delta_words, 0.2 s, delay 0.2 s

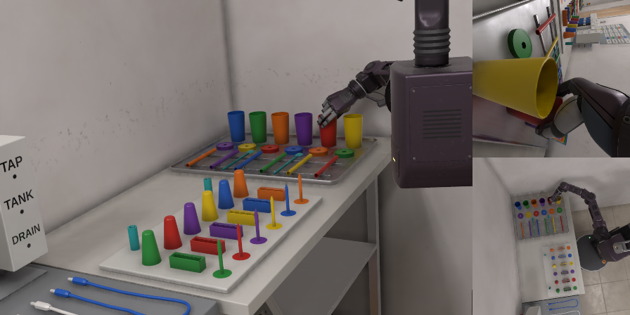R 240 474 1857, -50 72 48, -69 0 -72, 49, tips 13 8 105, 20 70 106, 5 71 105, -8 34 54, -18 33 49. Base. Camera 555, -3 29 96, 100 9 0

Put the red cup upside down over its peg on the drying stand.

R left 5 up 29 near 4 tipnear 2 cw 1 close 15t501514498i499492499m500492498r500500497l500500497 B500500500
